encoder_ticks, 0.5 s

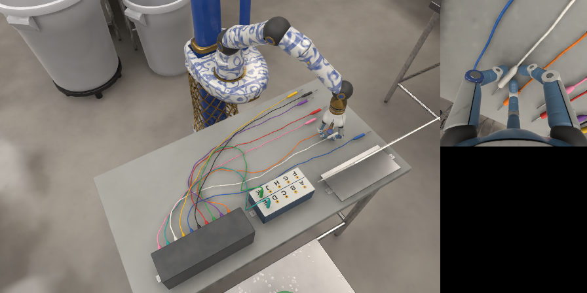R joints -6 48 25 85 -27 48 -146, 579 201 895, 10 0 -100, -99 -11 -10, 23, tips 0 -20 147, 16 9 146, -17 10 146. Torso joints 554. Base. Camera 1080 -560 2007, -51 24 -83, 47 88 -4
1979,2589,2327,3018,1737,2593,392,23,0,-20,147,16,9,146,-17,10,146,554,0,0,2048

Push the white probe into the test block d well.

1979,2597,2326,3014,1735,2591,391,16,0,-16,147,15,8,147,-13,7,147,554,0,0,2048
